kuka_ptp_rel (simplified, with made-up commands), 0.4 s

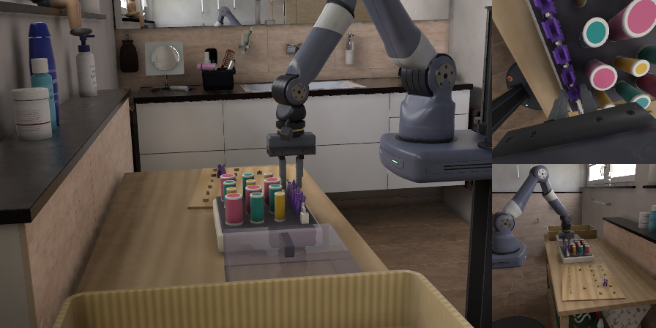R joints -22 47 94 0 39 -68, 463 166 878, 0 0 -100, 100 0 0, 26. Torso joints 555. Base. Camera 703 1532 1256, -9 -97 -23, -99 10 -3

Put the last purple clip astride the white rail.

PTP_REL {A1 0.46, A2 -3.67, A3 -0.09, A4 -0.05, A5 3.82, A6 0.58}
